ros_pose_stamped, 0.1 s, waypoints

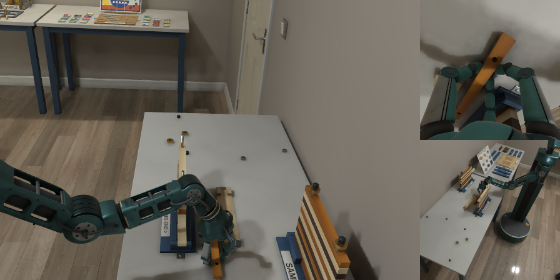R 242 -562 17, 0 0 -100, -4 100 0, 23, tips 0 -25 153, 15 8 149, -15 8 150. Base. Camera -572 -462 864, 86 -8 -50, -5 -100 6
pose: {position: {x: 0.2418, y: -0.5623, z: 0.0167}, orientation: {x: 0.018, y: -1.000, z: 0.000, w: 0.002}}
gripper: {position: 0.0225}
thumb: {thumb_x: 0.0000, thumb_y: -0.0247, thumb_z: 0.1527}
index: {index_x: 0.0147, index_y: 0.0085, index_z: 0.1494}
middle: {middle_x: -0.0147, middle_y: 0.0085, middle_z: 0.1499}
base: {forward: 0.0000, left: 0.0000, turn_left: 0.000}

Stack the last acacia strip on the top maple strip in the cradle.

pose: {position: {x: 0.2379, y: -0.5621, z: 0.0187}, orientation: {x: 0.018, y: -1.000, z: 0.000, w: 0.002}}
gripper: {position: 0.0027}
thumb: {thumb_x: 0.0000, thumb_y: -0.0018, thumb_z: 0.1409}
index: {index_x: -0.0033, index_y: -0.0020, index_z: 0.1375}
middle: {middle_x: 0.0037, middle_y: -0.0026, middle_z: 0.1378}
